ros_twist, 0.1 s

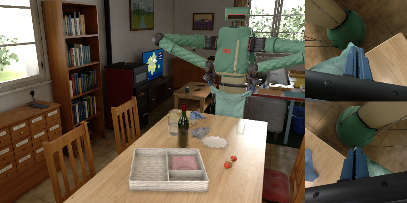R 371 -125 274, -47 0 -88, -73 55 39, 2. L 370 238 273, -47 0 -88, 65 67 -35, 2. Base. Camera 2613 394 811, -86 -42 -30, -44 90 0

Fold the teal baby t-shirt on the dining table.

right_twist: {linear: {x: 0.002, y: -0.001, z: -0.128}, angular: {x: 0.00, y: 0.00, z: 0.00}}
right_gripper: {position: 0.000}
left_twist: {linear: {x: -0.001, y: 0.009, z: -0.125}, angular: {x: 0.00, y: 0.00, z: 0.00}}
left_gripper: {position: 0.000}
cmd_vel: {linear: {x: 0.000, y: 0.000}, angular: {z: 0.00}}
